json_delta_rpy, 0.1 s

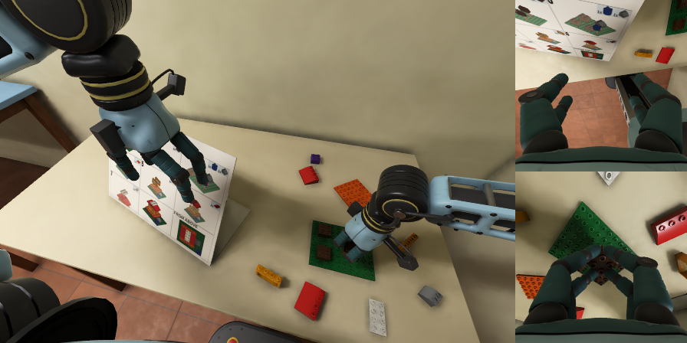R 368 -150 76, 0 1 -100, -67 74 0, 3, tips 20 -7 130, 19 12 130, -19 12 130, -19 -11 130. L 301 209 311, 0 0 -100, -17 -99 0, 89, tips 19 53 131, 19 -52 131, -19 -52 131, -19 52 131. Base. Head 14 49. Camera 128 19 563, 64 16 -75, 24 -97 0

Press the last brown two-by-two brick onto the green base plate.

{"right": {"position": {"x": 0.5, "y": -0.1, "z": -1.0}, "grip": 0.00}}
